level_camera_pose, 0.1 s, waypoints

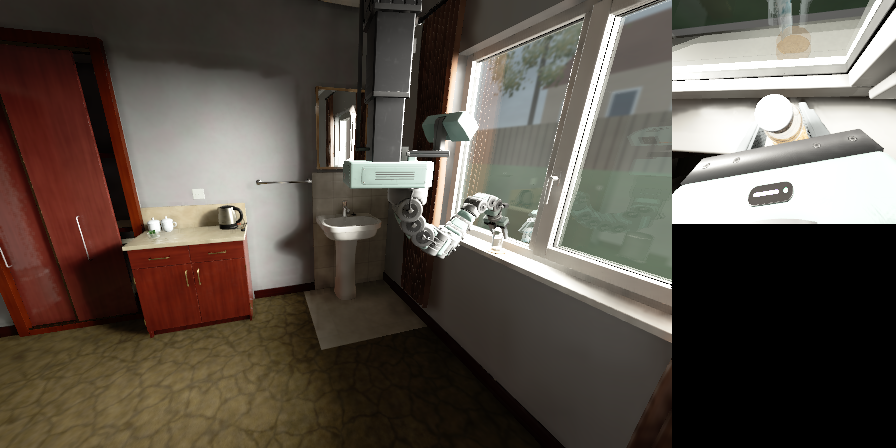R 950 455 1333, 53 79 30, 49 0 -87, 52. Base. Camera 632, 0 28 96, 100 0 0
R737614583553579530549500413052 B500500500

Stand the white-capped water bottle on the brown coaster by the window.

R737614583553579529548500412076
